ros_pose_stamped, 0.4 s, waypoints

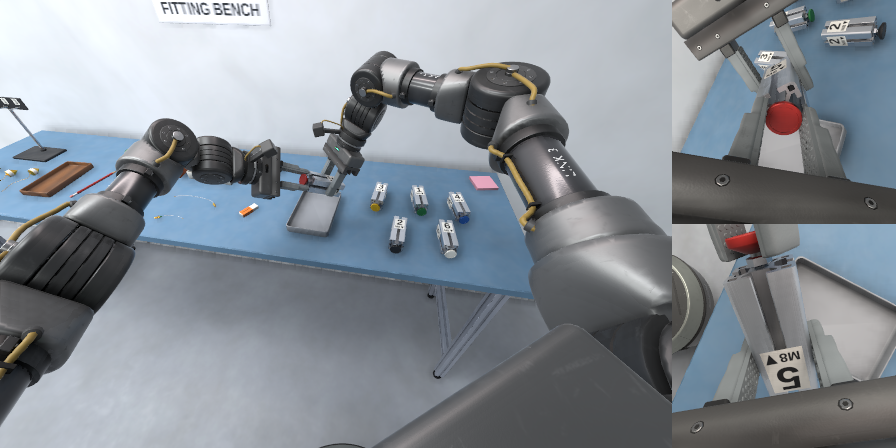R 661 -268 980, 8 44 -89, 100 1 9, 40. L 655 -202 1022, 6 -87 -50, -70 32 -64, 29. Camera 125 -36 1397, 65 -31 -69, -43 -90 0
right_pose: {position: {x: 0.6606, y: -0.2677, z: 0.9796}, orientation: {x: -0.676, y: -0.700, z: -0.192, w: 0.129}}
right_gripper: {position: 0.0399}
left_pose: {position: {x: 0.6552, y: -0.2015, z: 1.0223}, orientation: {x: 0.341, y: -0.795, z: 0.473, w: 0.166}}
left_gripper: {position: 0.0288}

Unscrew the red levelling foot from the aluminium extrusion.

right_pose: {position: {x: 0.6601, y: -0.2682, z: 0.9803}, orientation: {x: -0.674, y: -0.701, z: -0.193, w: 0.129}}
right_gripper: {position: 0.0003}
left_pose: {position: {x: 0.6552, y: -0.1991, z: 1.0234}, orientation: {x: 0.685, y: -0.529, z: 0.332, w: 0.374}}
left_gripper: {position: 0.0228}
